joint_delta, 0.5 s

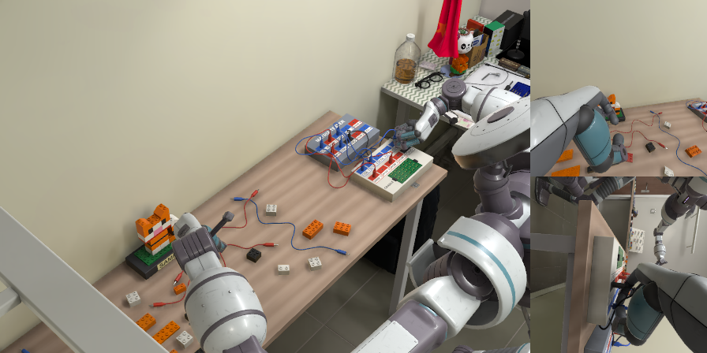R joints 29 65 -3 92 134 -71 -151, 647 -451 60, 73 48 -49, -51 86 9, 0, tips 24 45 133, 29 69 137, 9 56 79. L joints 146 91 -111 114 106 -48 31, 637 400 277, 0 -58 -82, -100 1 0, 10, tips 24 -37 134, 26 -80 135, 8 -54 93. Torso joints 422. Camera -244 1157 1560, 50 -54 -68, -74 -67 -1

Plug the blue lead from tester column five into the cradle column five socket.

R507487491486490494490500t502515492i501484490m500500500 L500498500499499500501501t500501500i500500500m500500500
